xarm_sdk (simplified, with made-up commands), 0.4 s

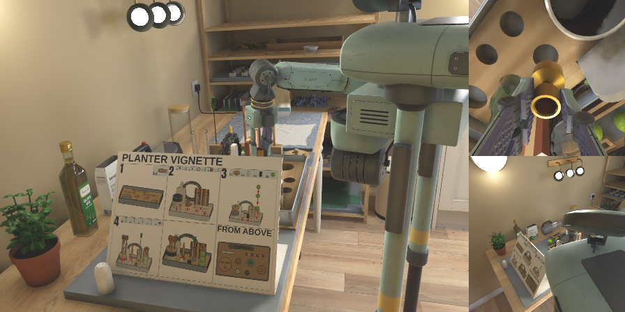R 576 -117 188, 16 -7 -98, 43 90 0, 27. Base. Camera -44 840 625, 56 -74 -37, -81 -58 -7
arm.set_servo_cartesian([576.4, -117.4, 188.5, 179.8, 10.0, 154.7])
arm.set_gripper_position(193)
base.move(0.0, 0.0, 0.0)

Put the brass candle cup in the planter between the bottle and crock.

arm.set_servo_cartesian([576.6, -118.8, 143.2, 180.3, 10.0, 154.8])
arm.set_gripper_position(107)
base.move(-0.1, -0.2, 0.0)
